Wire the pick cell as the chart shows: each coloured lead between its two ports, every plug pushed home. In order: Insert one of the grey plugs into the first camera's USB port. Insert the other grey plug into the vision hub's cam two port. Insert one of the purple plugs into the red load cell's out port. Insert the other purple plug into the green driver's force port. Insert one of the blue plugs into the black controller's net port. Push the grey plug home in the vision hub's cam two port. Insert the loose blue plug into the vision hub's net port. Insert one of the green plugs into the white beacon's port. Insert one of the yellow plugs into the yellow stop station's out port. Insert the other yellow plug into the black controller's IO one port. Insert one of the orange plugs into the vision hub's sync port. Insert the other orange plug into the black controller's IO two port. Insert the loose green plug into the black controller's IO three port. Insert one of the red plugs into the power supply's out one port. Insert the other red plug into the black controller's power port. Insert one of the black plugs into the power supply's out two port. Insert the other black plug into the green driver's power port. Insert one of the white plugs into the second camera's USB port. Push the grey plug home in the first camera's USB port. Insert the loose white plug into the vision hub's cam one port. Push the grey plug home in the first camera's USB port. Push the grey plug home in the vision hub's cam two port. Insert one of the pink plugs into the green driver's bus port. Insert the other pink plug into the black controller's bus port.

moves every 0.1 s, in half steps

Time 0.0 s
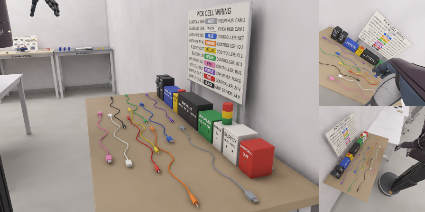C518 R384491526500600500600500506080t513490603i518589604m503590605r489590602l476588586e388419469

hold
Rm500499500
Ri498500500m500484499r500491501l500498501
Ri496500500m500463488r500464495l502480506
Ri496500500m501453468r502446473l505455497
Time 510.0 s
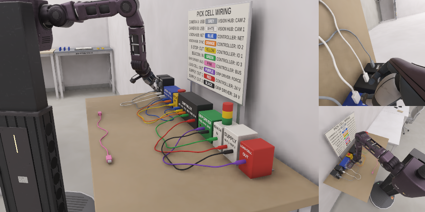C518 R489586590557581515474500597012t513522604i513557606m505536562r492534555l482533550e464484550

R483488536502500490500
R470484566505500482500
R460484591506500475500
R455496604508500470500
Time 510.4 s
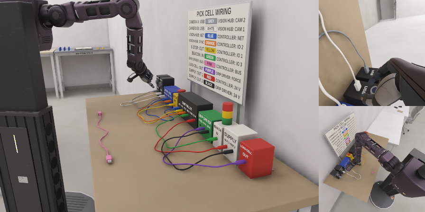C518 R485583600564575517474500597012t513522604i513557606m505536562r492534556l482532550e464486551

R454514606508500470500
R459526595507500473500
R468528576505500478500
R477520547502498486500
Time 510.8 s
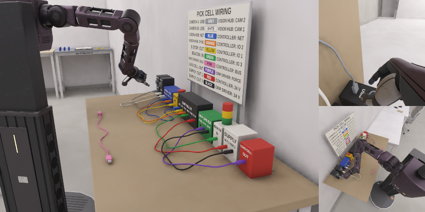C518 R478587618576562520475500597012t513522604i513557606m505536562r492534556l482532550e464503552

R486510524501498493500
R494502507
hold
hold
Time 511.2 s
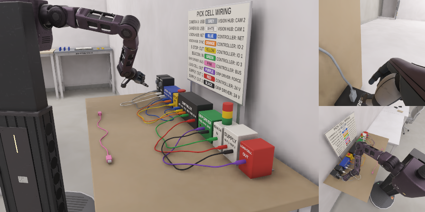C518 R477588621578559521474500597012t513522604i513557606m505536562r492534556l482532550e463507552

hold
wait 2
R499500498
hold
hold
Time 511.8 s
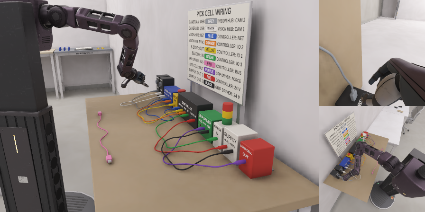C518 R477588621578559521474500597012t513522604i513557606m505536562r492534556l482532550e463506552

hold
R506508504
R514516507
R524528509
R529532511
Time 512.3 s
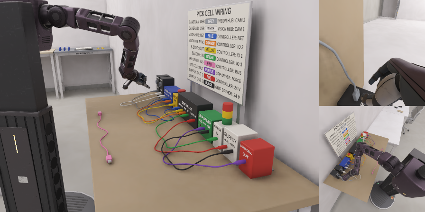C518 R480591622578559521474500597012t513522604i513557606m505536562r492534556l482532550e463509553

R526530510
R520522506502502499500
R515516504
R512512503
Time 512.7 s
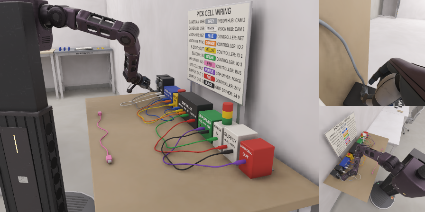C518 R485596623578559521475500597012t513522604i513557606m505536562r492534556l482532550e462514553

R511510506
R511508504
R506506504
hold
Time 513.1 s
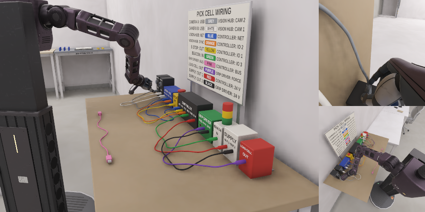C518 R487598624578559521475500597012t513522604i513557606m505536562r492534556l482532550e461516554

hold
Rt499504500i500494500
hold
Ri501494500
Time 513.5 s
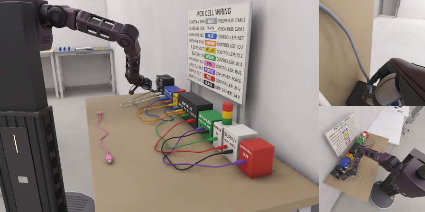C518 R487598624578559521475500597007t513525604i513553606m505536562r492534556l482532550e461516554

Rt500503501
Rt500505499i501491498
Rt502519493i504478491m500500498r500500498l501501498
Rt504531484i507468482m500500497l501500498
Rt505534481i508466478r500500497l501500498
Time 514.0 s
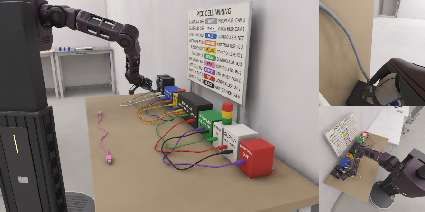C518 R487598624578559521475500597004t513527604i513550605m506536561r492534554l482533549e461516554

Rt505535481i508465478m500500497l500500498
R502498499497496499500r500500498
R504496498497494499500m500500497r500500498l500500498
R508496499497494499500r500500498l501501498
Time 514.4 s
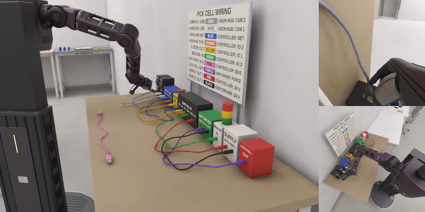C518 R487598624578559522473501596003t513527604i513550605m506537558r492533552l482533547e461515554

R509496500497494499500
R511496500497494499500m500500497r500500498l500501498
R513496501497494499500
R516496502499496498500r500501498l500500498
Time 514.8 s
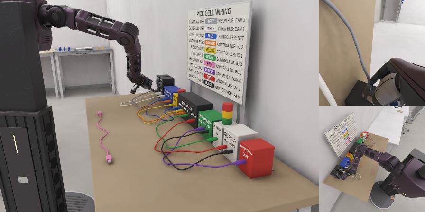C518 R488597624577559524468502595003t514528604i513551605m506537554r492533550l482534544e462514554

R519496503
R521496504m500501499l500501499
R524496505499500498500
Rt502532482r500501499
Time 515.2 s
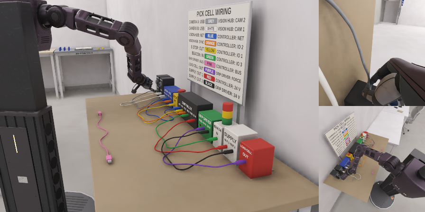C518 R488597624576560525467502594003t516529603i513552606m506537553r492534548l482535543e462514553

hold
hold
hold
R513498505503506497500t501531483i508462477r499501499
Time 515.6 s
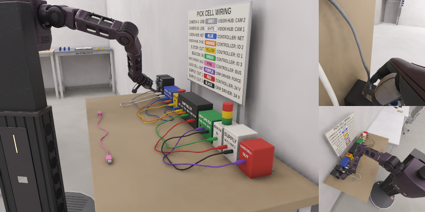C518 R489597624576560525467503594002t517530603i513553606m506538553r492535548l482535543e462514553

R506500504505510498500
R500500504505512498500
R497502503504512498500t500524489i505470485
R497500503t501509497i502489497
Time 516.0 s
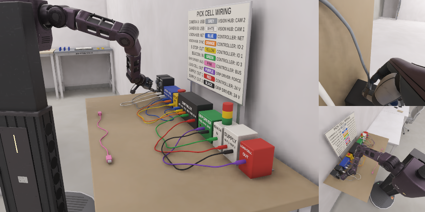C518 R488597624578559521473501596003t515529603i514552606m506538553r491536547l482535543e462515554

R499500503502504499500t501500500i500501500
Rt501498500i499504500
Rt501497500i499505500
hold
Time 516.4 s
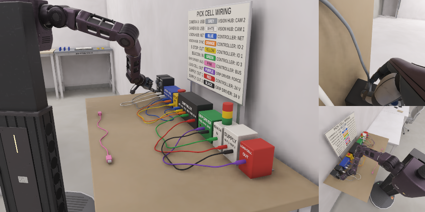C518 R488597624578559521474500597008t516526604i513557606m506538553r491536547l482535543e461516554

hold
Rt499498500m500500502r500500501l500500501
R496496500t498498500i500499499m500499505r500499504l501498502
R488486499t497498500m500500505r500499503l500498504
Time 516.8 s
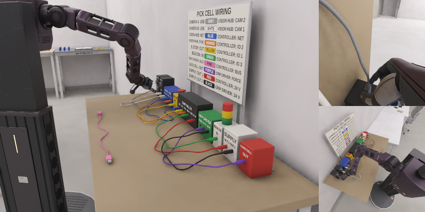C518 R488597624578559521474500597010t515524604i513557605m506537556r491535549l482534544e461515554

R480472496t497498501m500500505r500499505l500499502
R468458492m500500504r500500503l500500502
R463450490m500499503r500501503l500501503
R465454491m499500502r500500502
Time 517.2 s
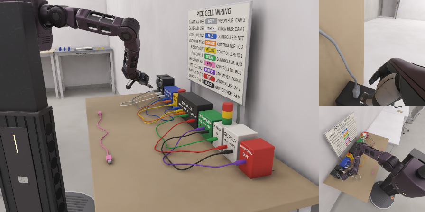C518 R482589623578559521474500597012t513522605i513557605m506536561r491535553l482534548e463509553

R475464494m499500502l500500501
R486480498l501500501
Rm500500501r500499501
hold
Rl500499501
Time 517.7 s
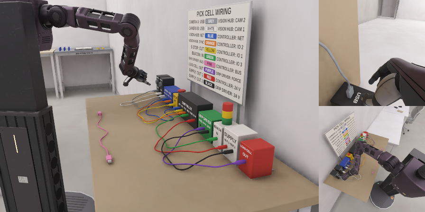C518 R480586622578559521474500597012t513522605i513557605m505536562r491534555l482533549e464505552

hold
R501492488499500503500t500504499i500497499
R508482468499500507500t501516495i502486496m500500498r500500499l500500499
R515472441497500512500t500506499i500496500m500501500r501500500l501500500
R520466418495500518500t501515495i502486496m500500498r500500498l501500499
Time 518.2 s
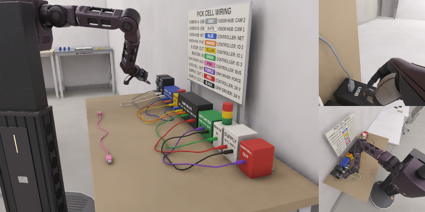C518 R482583617576562521474499597000t514532602i514548603m505537561r492534555l482533549e464498551

R526472401493500523500t499497501i499502501m500500501r500500501l501500500
R527482394493500523500t501509497i502490496m500500499r500500499l500500499
R529500393493502523500t499490503i498508503m500500501r500500501l500500501
R528518395493502523500m500500501
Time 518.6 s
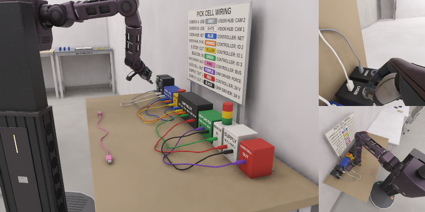C518 R486580597566573518474500597000t513534602i515545603m505537561r492534554l482533549e464482551

R526526407495502522500
R518526428495500518500
R510518454496500511500
R504510479i500501500
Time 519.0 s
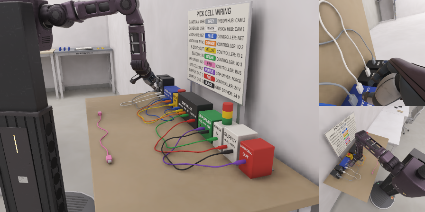C518 R490585582557581515474500597007t513525604i513553606m505537562r492534555l482533550e464482550

hold
hold
hold
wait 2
R497498503
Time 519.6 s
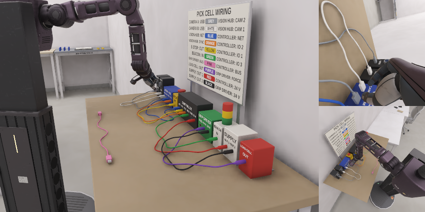C518 R491585581557581515474500597007t513525604i513553606m505537562r492534555l482533550e464483550

hold
hold
hold
R501508502
R505520502
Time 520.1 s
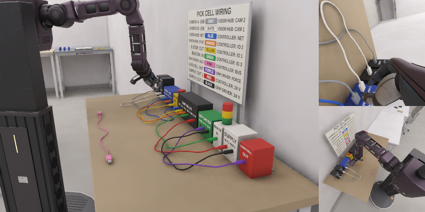C518 R491586582557581515474500597007t513525604i513553606m505537562r492534555l482533550e464483550

R511532504
R515538504
R512536503
R508528503
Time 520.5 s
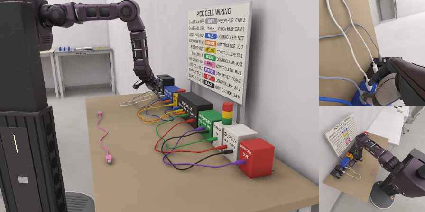C518 R493592582557581515474500597007t513525604i513553606m505537562r492534555l482533550e464490550

R506518504
R506514504
R508514503
R508514503
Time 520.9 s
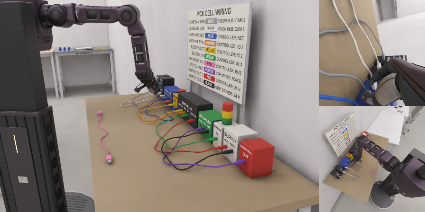C518 R495596582557581515474500597007t513525604i513553606m505537562r492534555l482533550e464494549

hold
hold
hold
Rt500505500i500495500
hold
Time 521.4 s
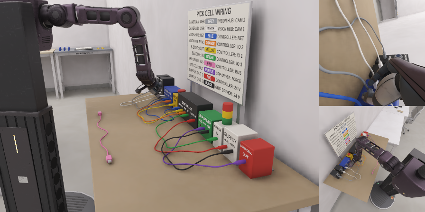C518 R496597583557581515474500597006t513526604i513553606m505537562r492534555l482533550e464495549

Rt500503500i500497500
Rt501508498i502491497m500500499l500500499
R499500503t500501500i500499500m500499500l501500500
R500498504i500501500m500500501l501500500
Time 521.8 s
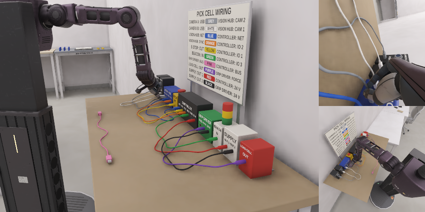C518 R496597583557581515474500597000t513531604i514547605m505537562r492534555l482533550e464495549

R500498504m500500501l500500501
R504500505
R505502502
R507502501
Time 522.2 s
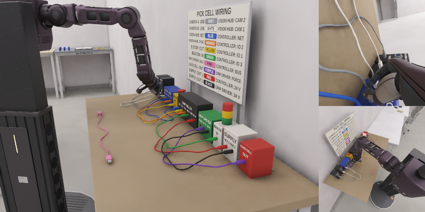C518 R497597583557581515474500597000t513530604i514549605m505537563r492534555l482533550e464496549

R507502501
R508500503
R511500504
R515500504
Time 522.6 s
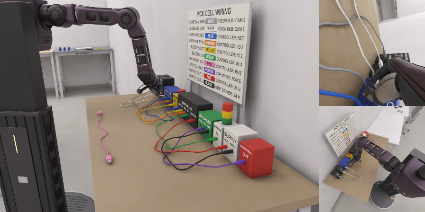C518 R497597583556581515474500597000t514530604i514548605m505537563r492534555l482533551e464497549

R515500504t499500500
R515498504i499500501
Rt498499501
R515500504501500497500t498503499i499498499m500500499l500500499
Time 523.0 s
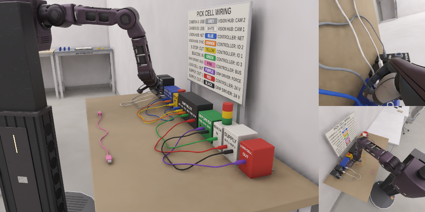C518 R498597583556582515474500597000t514530604i514548606m505537563r492534555l482533551e464497549

R515500504t499508497i500494497m500500497r500500498l500500498
Rt499507497l501500498
R512498503t499504499i500496499m500500497r500500497l501500498
R505498502t499508498i501492498m500500497l501500498
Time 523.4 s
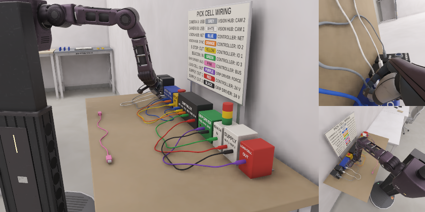C518 R498597583556581516473500596000t514532604i514548605m505537560r492534553l482533548e464497549

R497498499t499510497i501489497m500500498
R497498499t499506498i500493498m500499500
R497498499t498499499i499500499m500500502r500500502l500500501
Rt499494501i499504500m500499503r500501503
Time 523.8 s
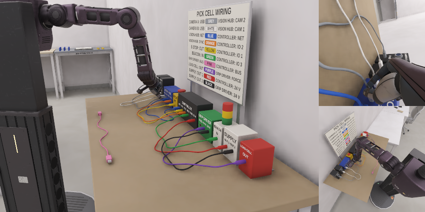C518 R497597583557581516474500596000t513532604i513548605m505536559r492533552l483533547e464496549

Rt499493501i499505500m500500502
Rt499493501i499505501m500500502r500500502l500500502
Rt500496500i499505500
Rt500499500
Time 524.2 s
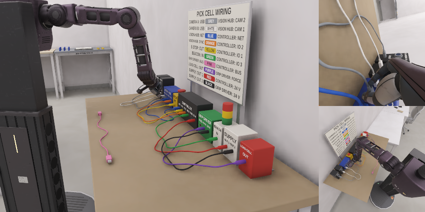C518 R497597583557581515474500597006t512525605i513551605m505536562r492534555l482533549e464496549

R499496503i499505500
R492486501t500501500
R484474498i500500501
R476458495i500498500
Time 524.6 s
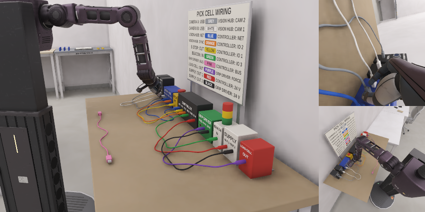C518 R496595583557581515474500597008t512525605i512556605m505536562r492534556l482533550e464494549

R472450495
R474454496
R481466497i500499500
R488480499
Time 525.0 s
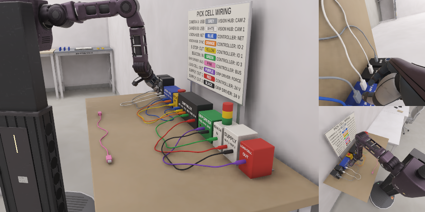C518 R492587582557581515474500597007t512525605i513554605m505536562r492534556l482533550e464484550

hold
hold
R498500501
hold
R496498495500508500500t500495500i500505500
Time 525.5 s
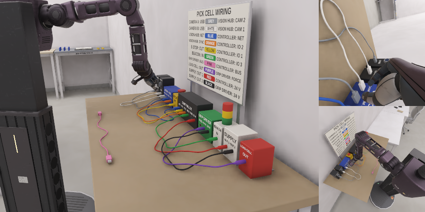C518 R492586582557581515474500597007t512525605i513553605m505536562r492534556l482533550e464483550

R493496484500520500500
R491496469500538500500
R487498457500552500500t500498500
R486502449500560500500
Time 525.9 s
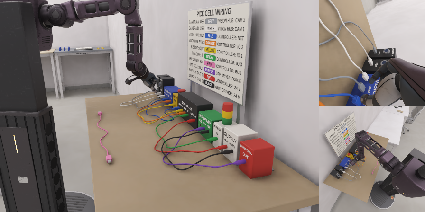C518 R490585575559581500500499600014t512521605i513558605m505536562r492534556l482533550e464482550

R487510447500562500500
R489522446498562501500
R487532447498564501500
R488534453498558501500
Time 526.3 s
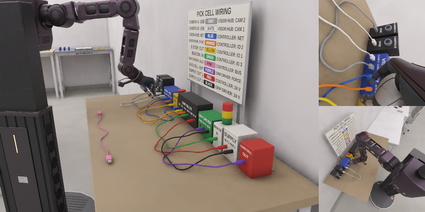C518 R488590563553581477540500591014t512520605i513558605m505536562r492534556l482533550e464486549

R490530463499546498500
R494522476499530498500
R497510488
hold
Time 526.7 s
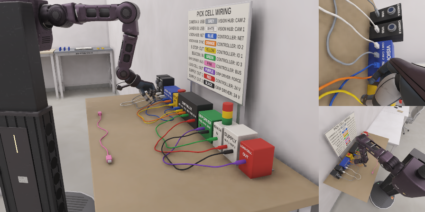C518 R487594559549581467556500583014t512520605i513558605m505536562r492534556l482533550e464491549

hold
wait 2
B499500494
B497500483
B495501469
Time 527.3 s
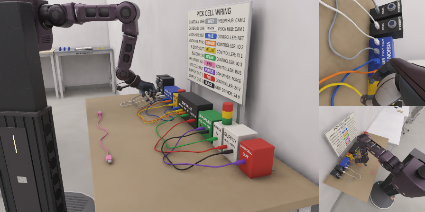C518 R487594554548581466558500581014t512520605i513558605m505536562r492534556l482533550e464491546

B492501457
B490501447
B489501438
B488502428
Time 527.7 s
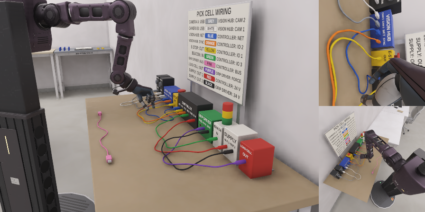C518 R485594527542581459570500571014t512520605i513558605m505536562r492534556l482533550e461491525

B487502424
B486502420
B486502419
B486502418
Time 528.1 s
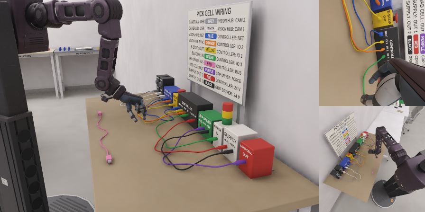C518 R474594490531581450585500553014t512520605i513558605m505536562r492534556l482533550e451491495

B486501421
B487501427
B489501434
B490502441
